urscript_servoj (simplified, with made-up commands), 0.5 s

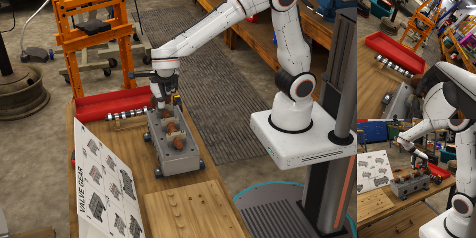R joints -5 10 106 -64 88 88, 557 -94 153, 1 0 -100, -9 -100 -1, 2, tips 24 49 155, 26 84 157, 9 62 105, -14 57 94, -30 56 85. Torso joints 472. Base. Camera 758 1172 958, -17 -81 -56, -97 24 -5
servoj([-0.0809, 0.1801, 1.8544, -1.1109, 1.5398, 1.5390])
rq_move(251)
set_thumb([0.024, 0.049, 0.155])
set_index([0.026, 0.084, 0.157])
set_middle([0.009, 0.062, 0.105])
set_ring([-0.014, 0.057, 0.094])
set_little([-0.030, 0.056, 0.085])
set_torso([0.472])
set_base([0.000, 0.000, 0.0000])

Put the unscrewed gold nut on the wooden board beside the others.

servoj([0.0237, 0.5133, 1.3893, -1.1230, 2.2876, 1.8334])
set_index([0.026, 0.084, 0.156])
set_ring([-0.014, 0.057, 0.093])
set_base([0.000, 0.000, 0.0001])
